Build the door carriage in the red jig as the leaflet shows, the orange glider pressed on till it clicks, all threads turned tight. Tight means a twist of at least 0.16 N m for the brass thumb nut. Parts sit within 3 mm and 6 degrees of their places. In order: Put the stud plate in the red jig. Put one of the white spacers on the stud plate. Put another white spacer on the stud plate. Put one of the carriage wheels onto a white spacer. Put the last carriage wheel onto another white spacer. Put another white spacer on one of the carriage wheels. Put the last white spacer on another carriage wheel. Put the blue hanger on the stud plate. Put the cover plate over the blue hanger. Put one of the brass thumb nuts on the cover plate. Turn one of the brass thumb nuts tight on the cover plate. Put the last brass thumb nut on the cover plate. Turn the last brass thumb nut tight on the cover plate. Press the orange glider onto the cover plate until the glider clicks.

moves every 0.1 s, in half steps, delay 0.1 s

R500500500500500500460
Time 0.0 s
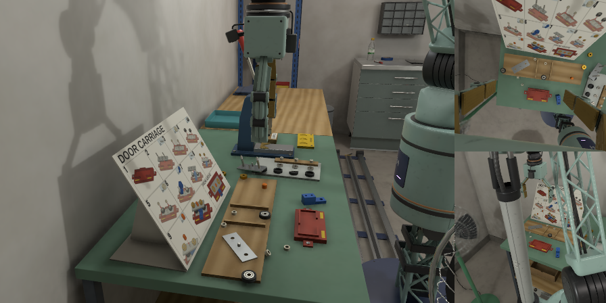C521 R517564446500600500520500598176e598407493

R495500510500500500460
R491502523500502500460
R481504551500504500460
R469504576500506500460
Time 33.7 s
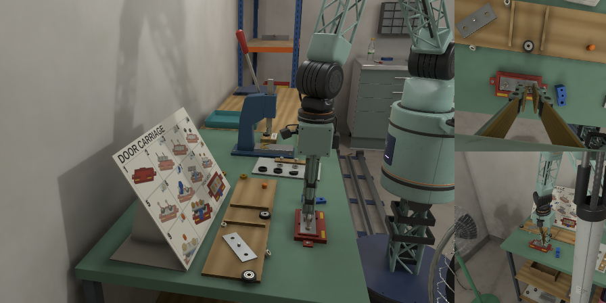C521 R551624466500600500520500598013e594437504

R500510500
R500508500
hold
hold
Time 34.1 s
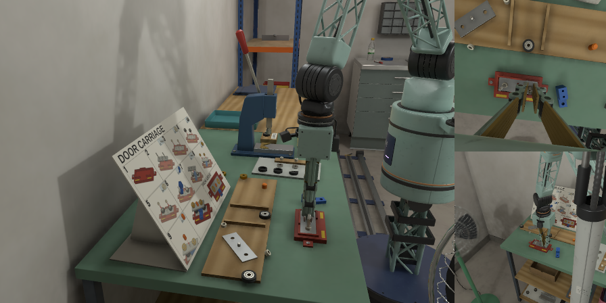C521 R551626466500600500520500598013e593438503

R500502500
R500500500500500500510
hold
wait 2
R500498500
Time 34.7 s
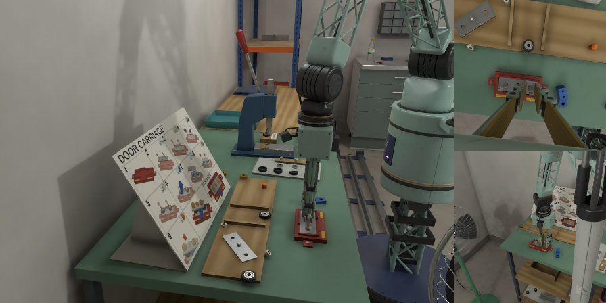C521 R551626466500600500520500598023e593438503

R500486500
R500470500
R500452500
R496446500500504500500
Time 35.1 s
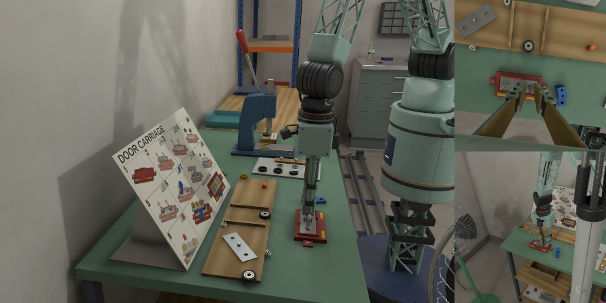C521 R551623466500600500520500598023e595436505

R480458501500516500500
R460478499500528498500
R444498500500544498500
R436508502500556500525
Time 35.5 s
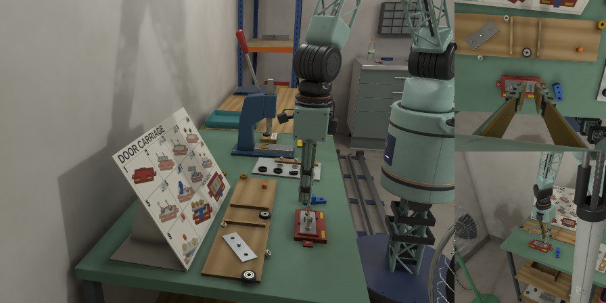C521 R547614466500600500531500595023e596431509

R436510502500560500500
R436510502500560502500
R436512502500560502500
R438514502500556502500
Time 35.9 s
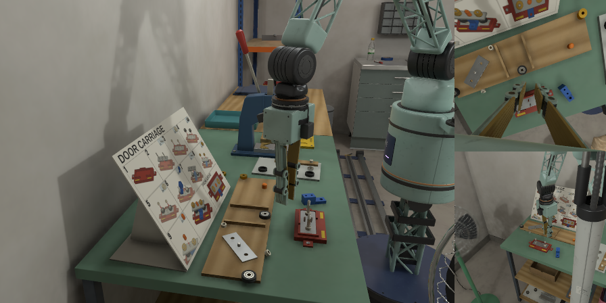C521 R534616466501600500568499574032e589437510

R446522503500546502500
R460528499500532504500
R480526501500516504500
R494522500
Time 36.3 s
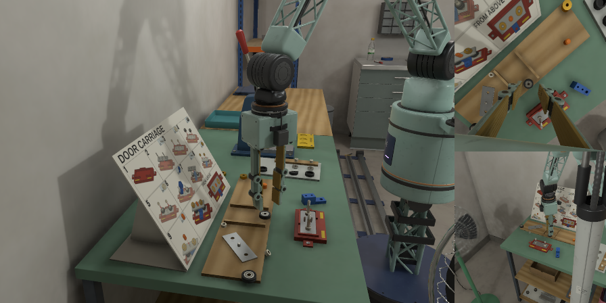C521 R523620467502600500589499546048e581444510

hold
R502504500500500502500
hold
hold
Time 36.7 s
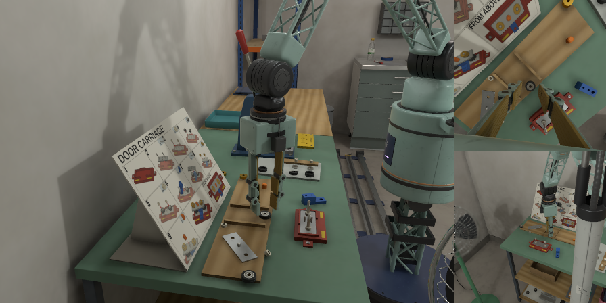C521 R522623467500600500590500544048e580446510

hold
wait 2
R500500498
hold
hold
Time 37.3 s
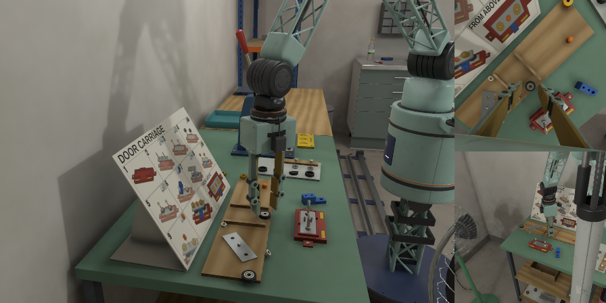C521 R522623467500600500590500544048e580445509

hold
R500510500
R500520500
R500522500
R500516500
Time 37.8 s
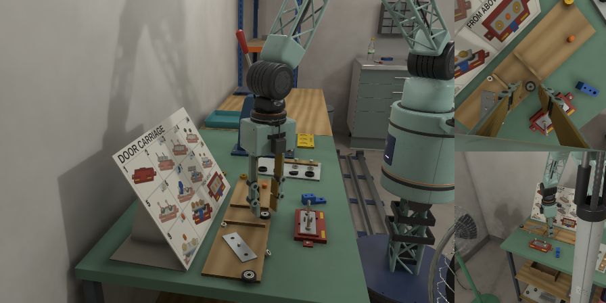C521 R522625466500600500590500544048e580447509

R500508500
R498506500500500500473
hold
hold
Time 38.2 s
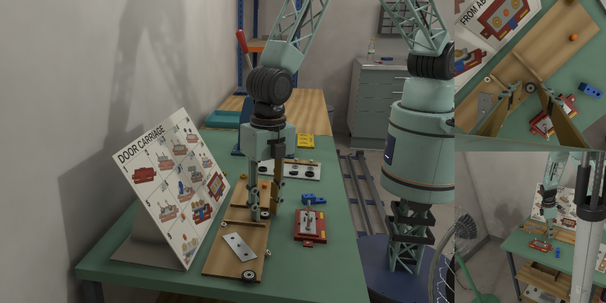C521 R522628466500600500590500544047e579449508

hold
hold
hold
R502498500
R502486500500498500500
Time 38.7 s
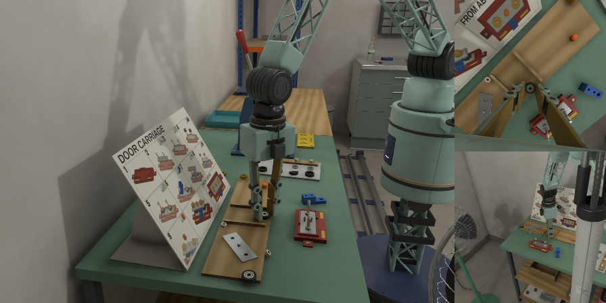C521 R522628466500600500590500544031e579449508

R506472500500492500500
R522462499500480500500
R542460499500464500500
R558460498500450500500
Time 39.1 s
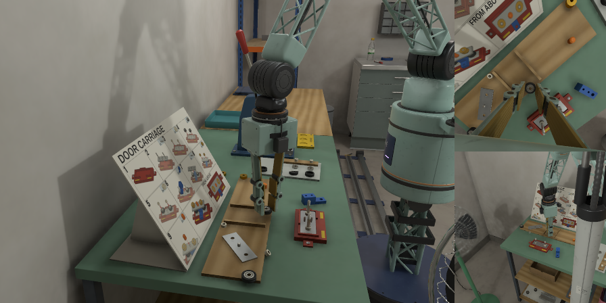C521 R524623466500600500586500551031e581444509

R564462498500442498500
R564466498502438498500
R562468500502438496500
R564466498502442496500
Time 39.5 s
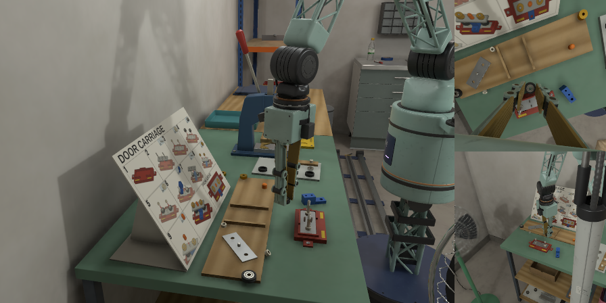C521 R536615466499600499559501581031e591435510

R562470500502446496500
R552488499500460498500
R536508498500474498500
R518520499
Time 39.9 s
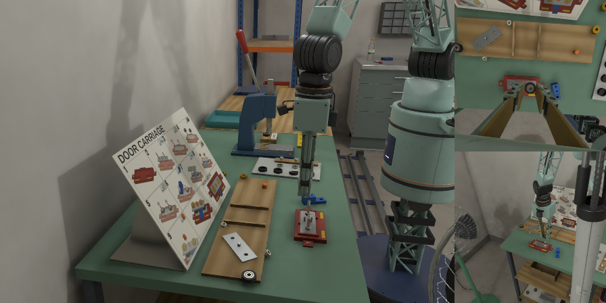C521 R549609466499600500525501597031e600427510

R506520498
R500512500500500498500
hold
hold
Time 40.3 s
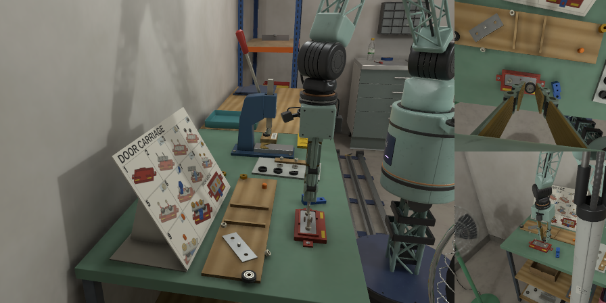C521 R552613466500600500520500598031e599429509

hold
hold
R500502500
R500506500
R500508500
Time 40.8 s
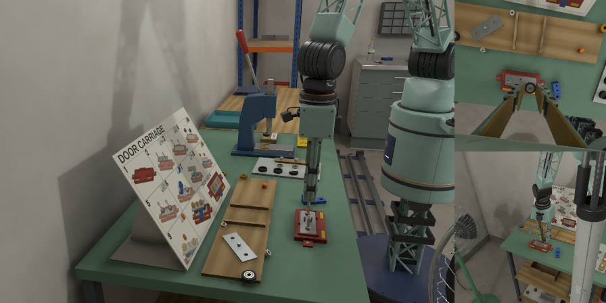C521 R552613466500600500520500598031e599429509

R500508500
R500508500
R500508500
R500510500502500500500
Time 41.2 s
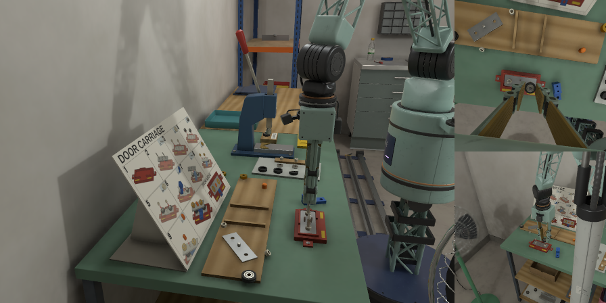C521 R551615466500600500520500598031e598430508

R500510498504500500500
R500510498506500500500
R500510498506498500500
R500510498
